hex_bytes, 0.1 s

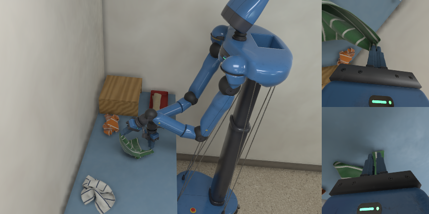R 51 1362 1416, 4 100 -5, 66 -6 -75, 12. L -129 1176 1317, -71 70 2, -63 -61 -48, 2. Base. Camera 2245, 5 59 81, 100 -9 0

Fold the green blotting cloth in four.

7E681581581F80180AC48800800800800800800FBA800800800
